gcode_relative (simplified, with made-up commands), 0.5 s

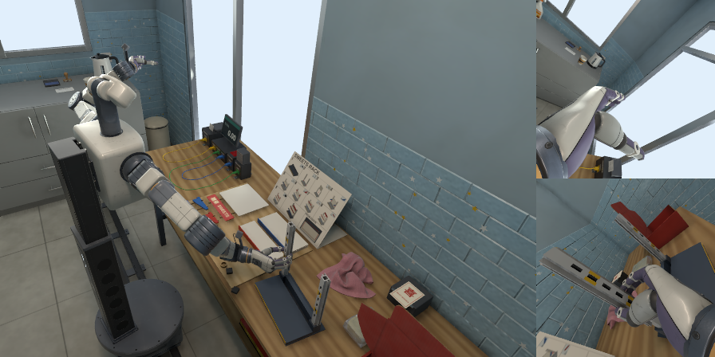R 417 -619 162, 97 -25 -2, -25 -97 -1, 29, tips 14 23 124, 23 67 125, 6 67 125, -10 43 56, -22 42 51. L 449 491 613, 99 10 -12, 11 -99 2, 96, tips 15 12 123, 21 -106 124, 4 -106 125, -13 -107 122, -28 -104 102. Base. Camera -315 -1251 1176, 57 60 -57, 75 -66 6

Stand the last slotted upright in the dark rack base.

T1 G91 G1 X0.3 Y0.0 Z-12.6 A0.0 B0.0 C0.0 S14.4
